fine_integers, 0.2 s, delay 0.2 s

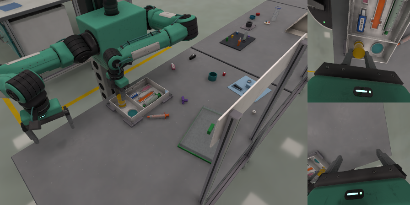R 449 -558 185, 0 0 -100, -23 -97 0, 110. L 360 -225 73, -1 0 -100, 100 1 -1, 38. Base. Camera 1002 -592 749, -52 47 -71, 69 72 -3
44885,-55768,18484,-31194,3604,-21,11000,36022,-22459,7307,-22029,-22326,81,3762,0,0,0

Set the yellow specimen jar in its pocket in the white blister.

44879,-55759,18494,-31196,3604,-23,11000,35990,-22434,5652,-22036,-22328,75,3517,0,0,2
